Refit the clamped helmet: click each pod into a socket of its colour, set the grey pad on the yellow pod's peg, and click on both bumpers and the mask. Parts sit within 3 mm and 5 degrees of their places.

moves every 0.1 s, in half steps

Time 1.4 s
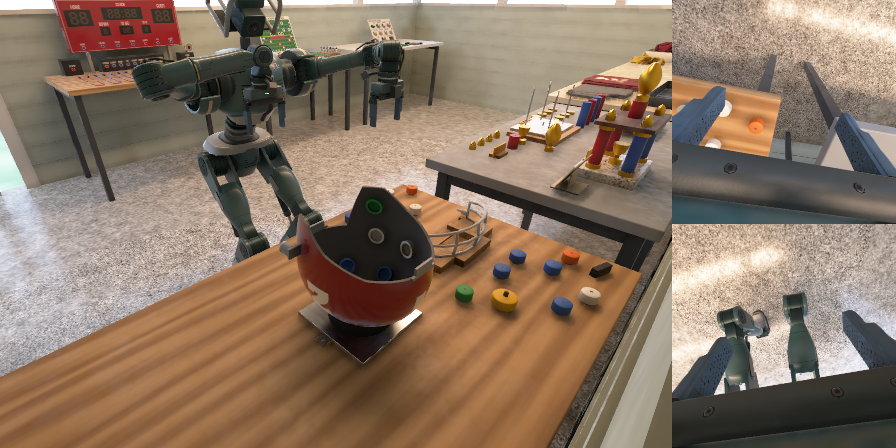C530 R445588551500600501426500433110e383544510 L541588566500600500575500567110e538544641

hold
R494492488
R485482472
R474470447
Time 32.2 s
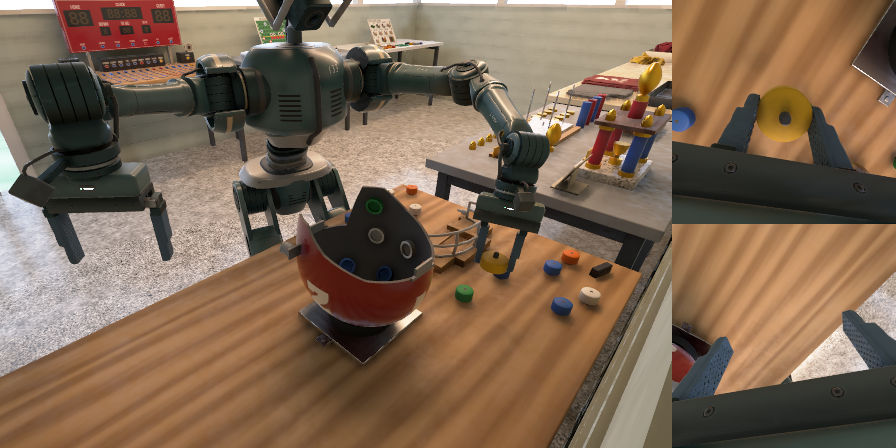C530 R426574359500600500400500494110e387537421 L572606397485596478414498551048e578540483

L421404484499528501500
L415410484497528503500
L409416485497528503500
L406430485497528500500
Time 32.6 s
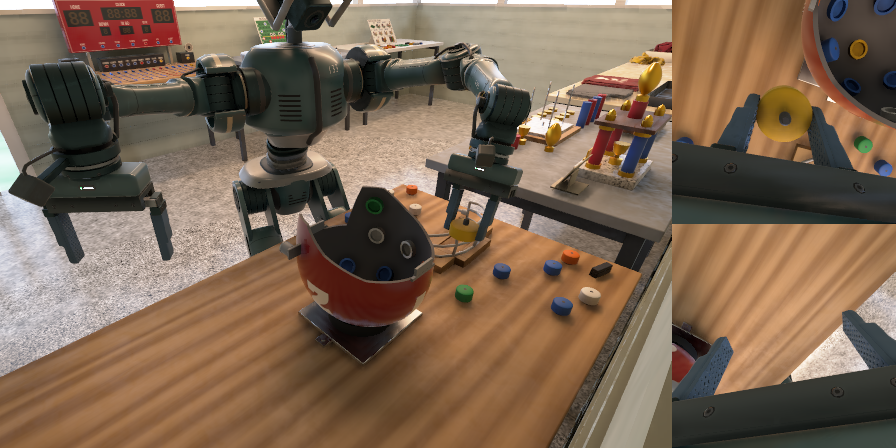C530 R426574359500600500400500494110e387537421 L552586393479596480427498568048e571531480

L399448486497530500500
L394478489499532501500
L397512495500530500500
L405548500501530499500
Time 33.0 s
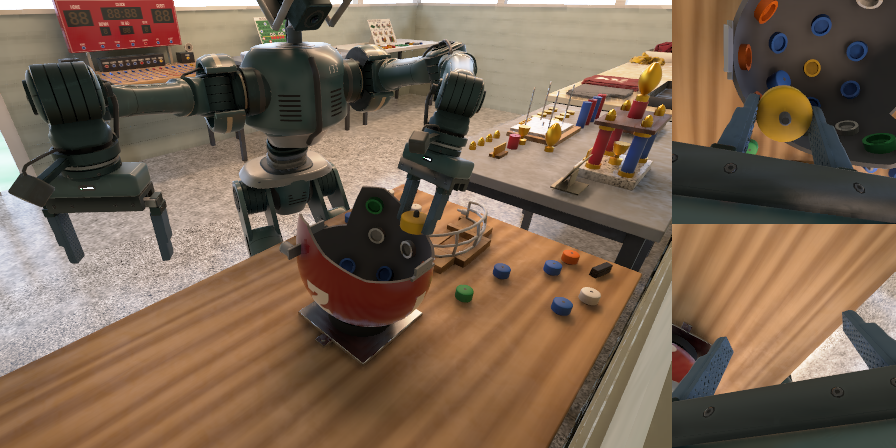C530 R426574359500600500400500494110e387537421 L530584392475596485445499583048e561529474

L415576504501532499500
L429594507501530499500e467540479
L439604508500528497500
L452606509500524497500
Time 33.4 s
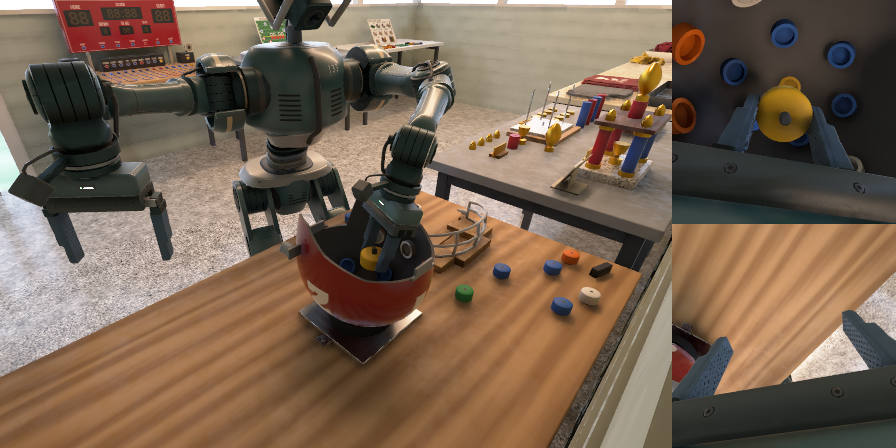C530 R426574359500600500400500494110e387537421 L514605393474596492465499594048e553539469

L465602510500522497500
L479580507499518499500
L489556503499512499500
L496528501499506499500
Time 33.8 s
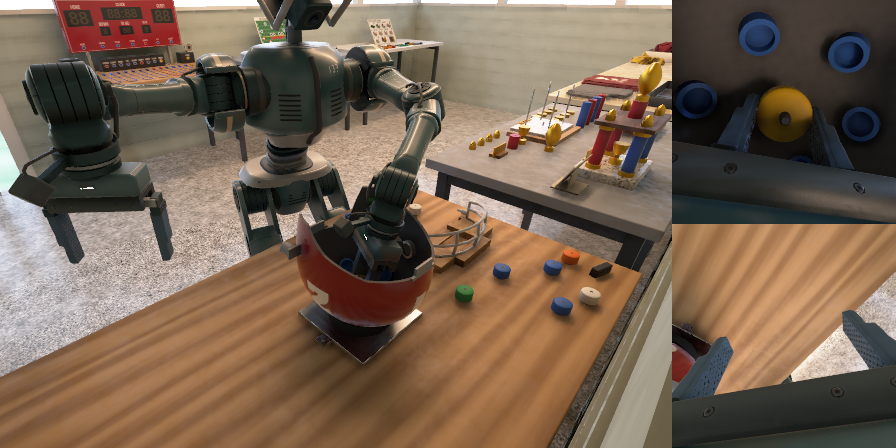C530 R426574359500600500400500494110e387537421 L510621395474597495477499597048e548549467

hold
hold
hold
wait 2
L503508500501500499500
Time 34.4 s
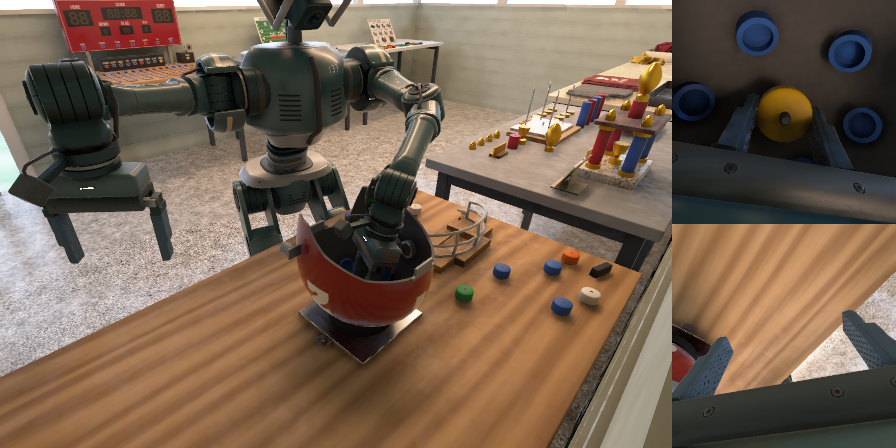C530 R426574359500600500400500494110e387537421 L510622395475597494477500597048e548550467

L504516499
L503516500
L501514501
L500512500
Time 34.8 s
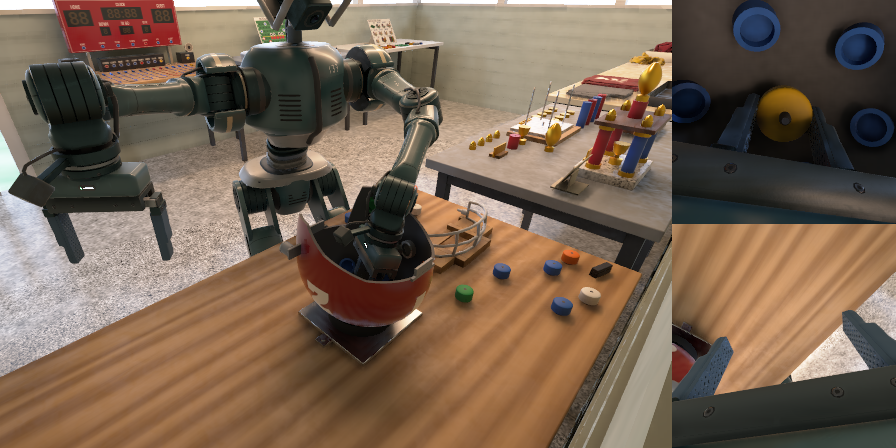C530 R426574359500600500400500494110e387537421 L511625395475597495477499597048e547552466

L500512500
L500512500
L500514500
L500516500
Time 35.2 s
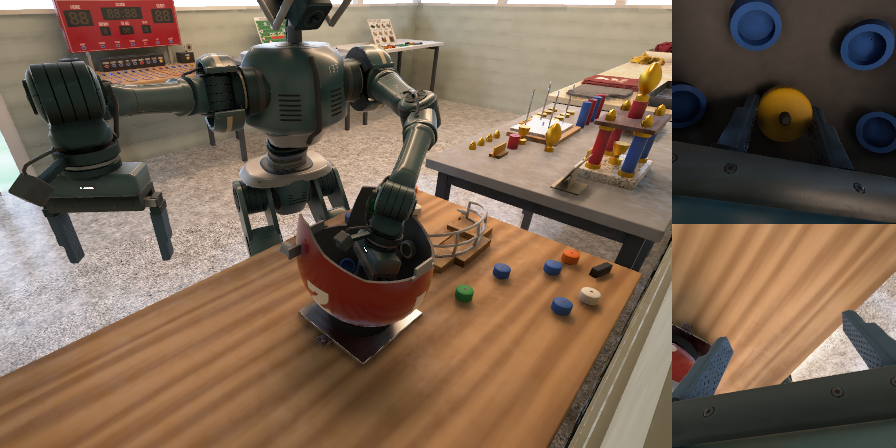C530 R426574359500600500400500494110e387537421 L510627395475597495477499597048e547554466

L501518501
L501526501
L501532501
hold
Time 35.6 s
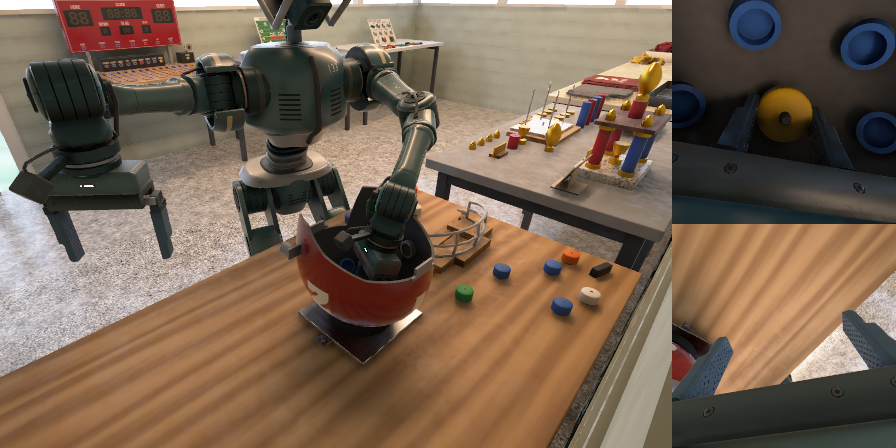C530 R426574359500600500400500494110e387537421 L510627395474597494477500597048e546554466

hold
L501522501
L501514501
L501504501
L500496500
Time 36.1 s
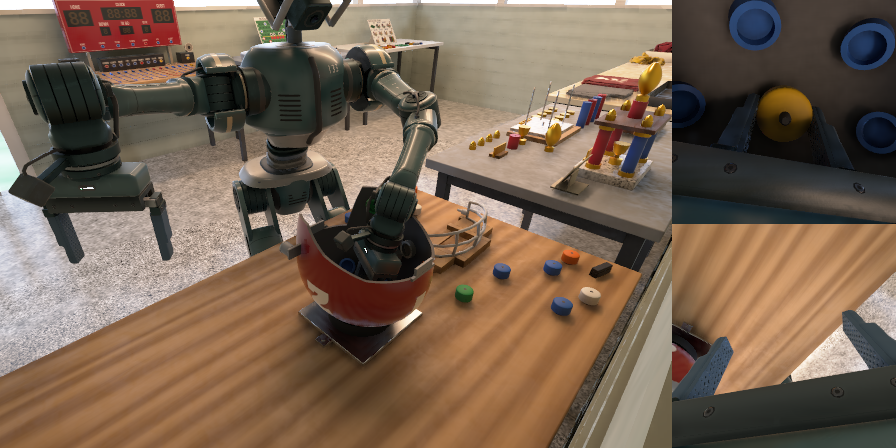C530 R426574359500600500400500494110e387537421 L510627395475597495477499597048e547554466

L500494500
hold
hold
L500496500500500500510
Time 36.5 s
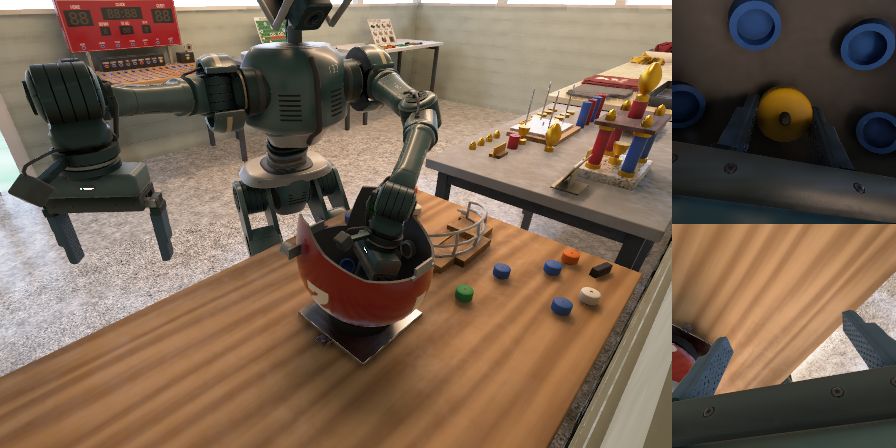C530 R426574359500600500400500494110e387537421 L510627395475597495477499597048e547554466

L500498500500500500506
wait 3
L499502501
hold
hold
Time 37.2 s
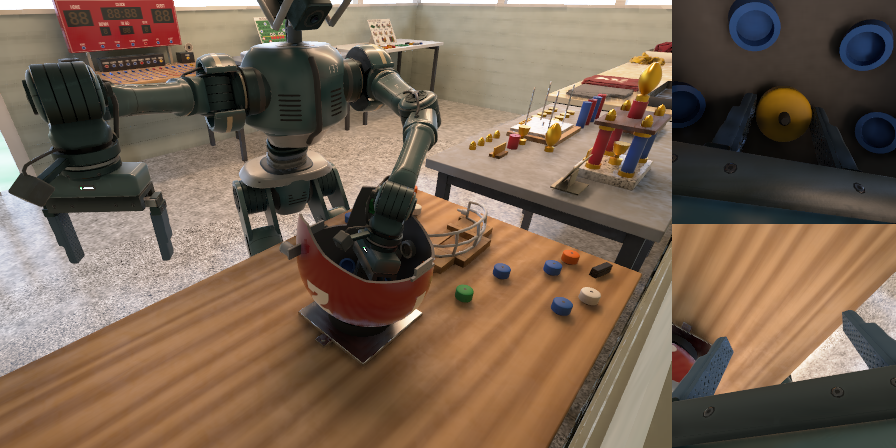C530 R426574359500600500400500494110e387537421 L510627395475597495477499597054e547554466

hold
L500484500
L500464500
L503450497500496503500
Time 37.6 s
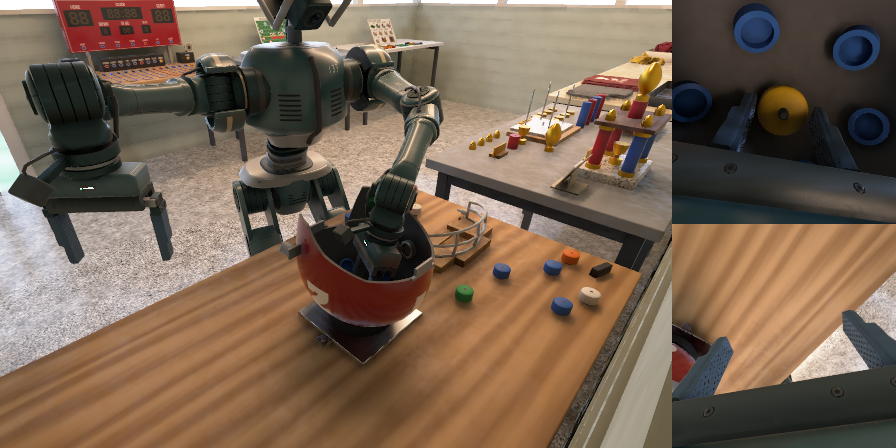C530 R426574359500600500400500494110e387537421 L510622395475597495477499597054e548551467

L507438493500490506500
L518420490497482509500
L529402487496478510500
L542394488495476511500
